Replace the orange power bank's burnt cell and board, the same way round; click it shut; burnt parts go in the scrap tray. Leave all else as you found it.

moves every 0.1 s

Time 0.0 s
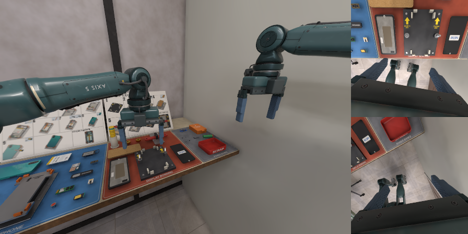C518 R570531339500600500597500523110e607494276 L478554338500600500597500523110e427512284 E487519

R500500500500500500492 L500500500500500500492
R499500496 L500500499
R497500491 L499500497
R494500481 L498500493
R491500471 L497500489
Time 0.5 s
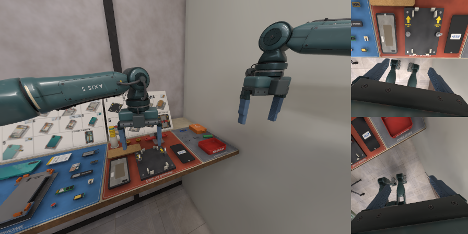C519 R568531332500600500597500523102e609494274 L478555336500600500597500523102e426512283 E487519

R489500464 L496500487
R489500461 L496500487
R488500461 L496500487
R489500463 L496499487
R491500469 L496500489
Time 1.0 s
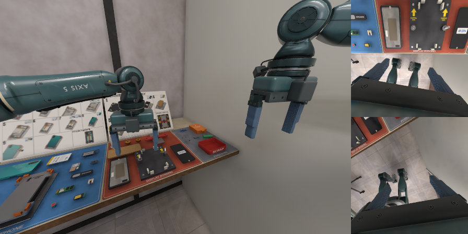C518 R562531314500600500597500523102e615495263 L476554329500600500597500523102e419511280 E487519

R494500479 L498500493
R496500489 L499500497
hold
hold
hold
R500499500 L500499499
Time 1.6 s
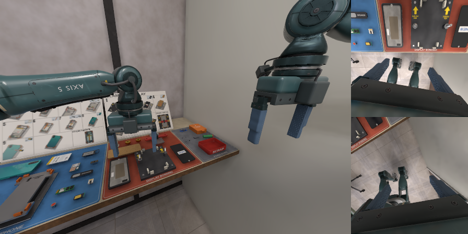C518 R560531308500600500597500523102e616495261 L475554327500600500597500523102e418511279 E487519

R500494500e500495500 L500494499e500493499
R500486500e501487500 L500486500e500485499
R500479500e500480500 L500479500e501480500
R500476500e499478500 L500476500e501478500
R500477500e499479500 L500477500e501478500
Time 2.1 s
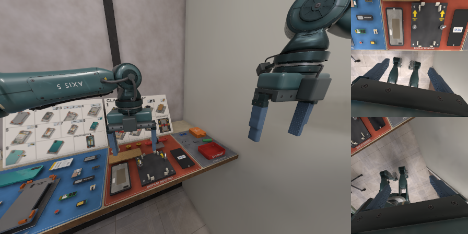C518 R560530308500600499597500523102e615496261 L475553327500600500597500523102e418511279 E487519

R500480500e500480500 L500480500e500480500
R500486500e502482500 L500486500e499483501
Re502490500 Le499491501
hold
hold
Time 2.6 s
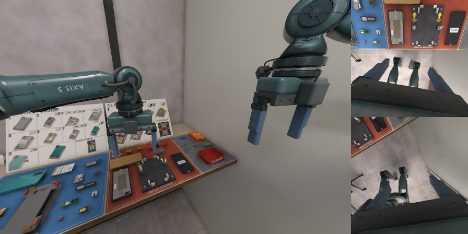C518 R560531307500600499597500523102e616495261 L475555327500600500597500523102e418510279 E487519

hold
R500499500
B500500499
B503501494
B509502484
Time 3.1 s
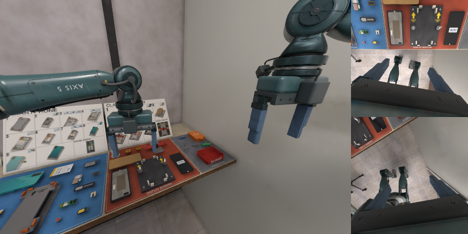C518 R560531308500600500597500523102e616495261 L475554327500600500597500523102e418510278 E487519

B515503473
B520504463
B525504454
B530505446
B534506439
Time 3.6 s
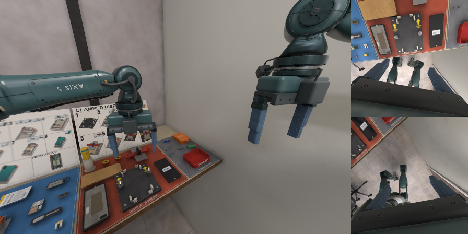C518 R560531308500600500597500523102e616495262 L475554327500600500597500523102e417510275 E487519

B537506433
B540506428
B542506424
B542506422
B542506422
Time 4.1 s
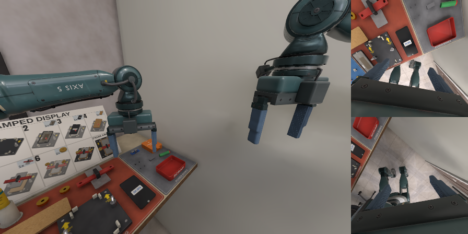C519 R560531308500600500597500523102e616495262 L475554327500600500597500523102e417510274 E487519

B542506423
B541506426
B538506431
B535505435
B532505442
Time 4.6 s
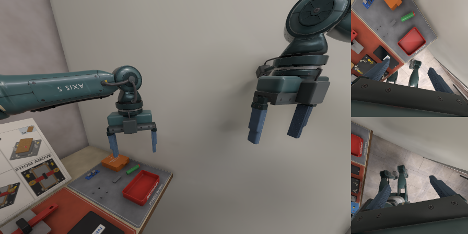C518 R560531308500600500597500523102e616495262 L475554327500600500597500523102e417510275 E487519

B528505450
L500500500 B523504458
B517503467
B512502478
B506501489
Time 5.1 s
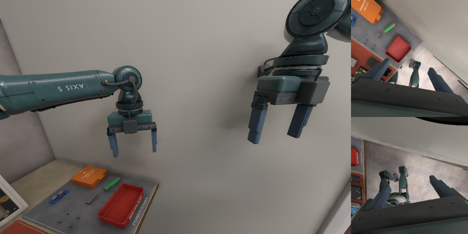C519 R560531308500600499597500523102e616495261 L475554327500600500597500523102e418510278 E487519

hold
hold
hold
hold
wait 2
E502501
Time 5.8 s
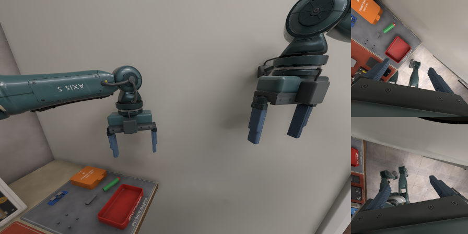C518 R560531308500600500597500523102e616495261 L475554327500600500597500523102e418510279 E487519

E518508
E547521
E580535
E605546
E613549
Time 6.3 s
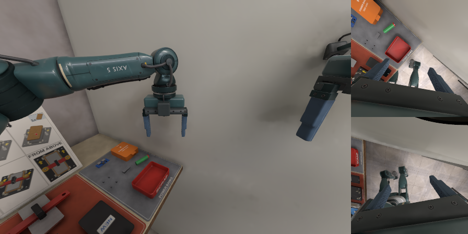C526 R581528290500600500600500495102e621492229 L505551332500600500600500495102e436507302 E503526

E602544
E573532
hold
hold
hold
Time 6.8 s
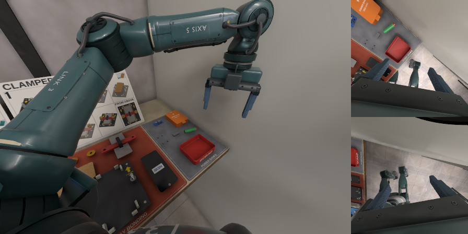C535 R599524259500600500591500458102e614488188 L544548327500600500591500458102e469504324 E525535

hold
hold
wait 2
R498504497500497503500 L497503504499497500500
R495510494501494507500 L493507510499494500500
R490518490502489512500 L487513518498489500500
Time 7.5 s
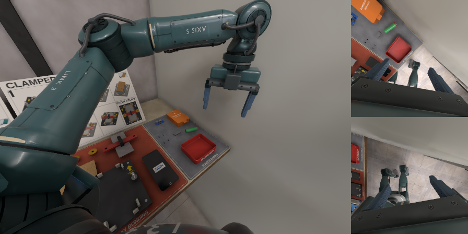C535 R598526257494600500592505462102e616491186 L543549329500600499592499462102e468505325 E525536

R486525486503484517500 L482518525496485500500
R483531483506480521500 L478523532495481499500
R481535483509478523500 L475526536495478499500
R480535486512479523500 L474526537495477500500
R479533490514482522500 L473526537495477500500
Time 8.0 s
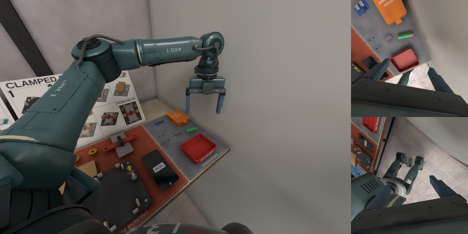C535 R588543249456590505590544500102e630524179 L530562346503599490600497498102e457514330 E525536

R477532497517484521500 L473527538495477499500e482514505
R475530505520487520500 L474527538495477499500
R472528514522490521500e484585507 L474526538495476500500
R470526523524493521500 L474526537495477500500
R467521532524497520500 L477524534495480500500
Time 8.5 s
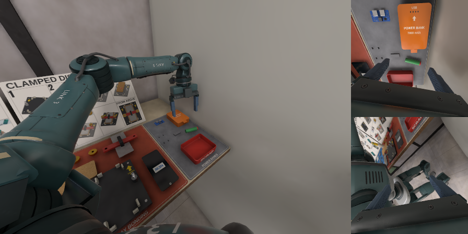C535 R574560253422559521562566542102e626573183 L516577367510598483591498542102e449523332 E525536

R465515541523501519500 L481520528496483499500
R465509547519504518500 L486514520498488500500
R465503551516505516500 L491508513499492500500
R466499552512506512500e485529539 L497504506
R466496552507506510500e486524546 L499501502500499500500
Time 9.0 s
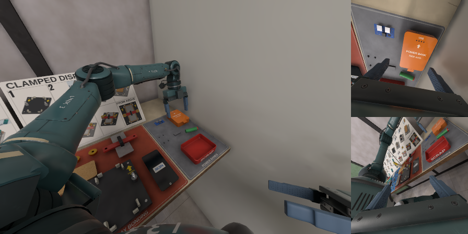C535 R554564279411522540544565562102e614595196 L509583377514597481580500560102e448528333 E525536

R464494551504506508500e486518551
R463494550502506506500e485513554
R462494548499505503500e485507556
R460495546497504500500e483501558
R458497544496504497500e480497558
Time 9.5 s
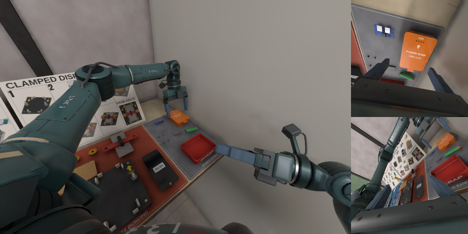C535 R532560305413512547543567560102e604602227 L509583377514597481580500560102e448527333 E525536

R456500542495505495500
R455504540494506491500
R455508538494506488500
R459513538494507485500
R465518538494509483500
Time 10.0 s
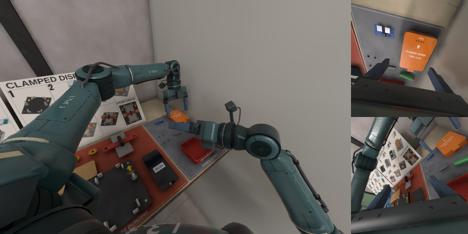C535 R506562326421532553559563550102e589594256 L509583377514597481580500560102e448527333 E525536

R478522539496508482500
R493525541498504480500
R509526543500499476500
R521525544501494473500
R527524544502493474500
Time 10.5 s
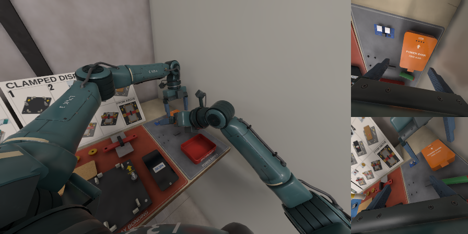C535 R503575348442561554580533549102e582578273 L509583377514597481580500560102e448527333 E525536

R527522543502493477500
R524520539502494480500
R521517533501495484500
R516512524501497488500
R511507515501498492500
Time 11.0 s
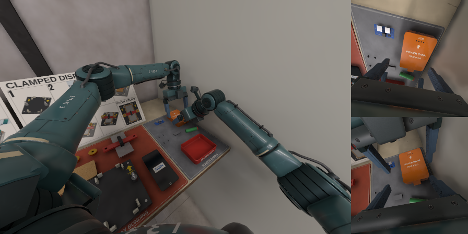C535 R513585367459576551580503560102e577565280 L509583377514597481580500560102e448527333 E525536

R505503507
R502501502
hold
hold
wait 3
R500501499500500500492 L503503499500500500491
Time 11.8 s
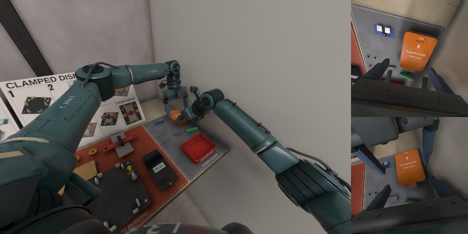C535 R515586369461577551580500560102e577564281 L509583377514597481580500560102e448528333 E525536

R499503498 L505506498
R497506496500499500500 L508509496
R496507495 L508511496500499500500
R497506496 L506512496
R498504497 L504510497
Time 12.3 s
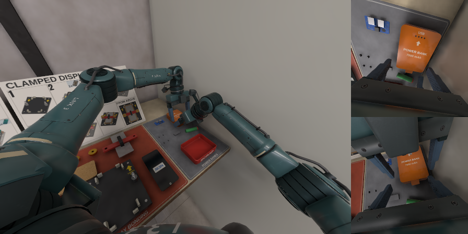C535 R513589367461577551579500561094e577567280 L513589375515597481579500561093e450530334 E525536

L502509498
L502509499
L501507499
L501504499
R499500500 L500502499
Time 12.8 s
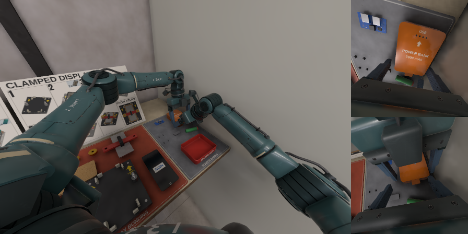C535 R513589367461577551579500561094e577567280 L513592374515597481579500561093e450531334 E525536

hold
hold
L500500501500500500474
hold
hold
hold
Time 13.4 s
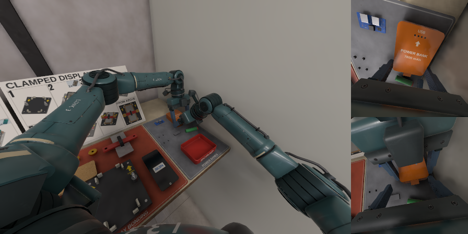C535 R513589367461577551579500561094e577567280 L513592374515597481579500561080e450531334 E525536

hold
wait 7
L498499499499500499500
L496497498497500497500
L494495497495500496500
L493494496494499496500
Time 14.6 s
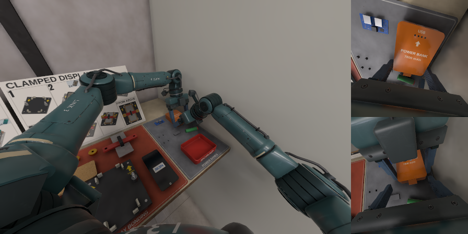C535 R513589367461577551579500561094e577567280 L512591373518596477580500560079e448532334 E525536

R499502501 L495495497495500496500
R498504503 L496496498496500497500
R496507504
R496509505500499499500
R496509506
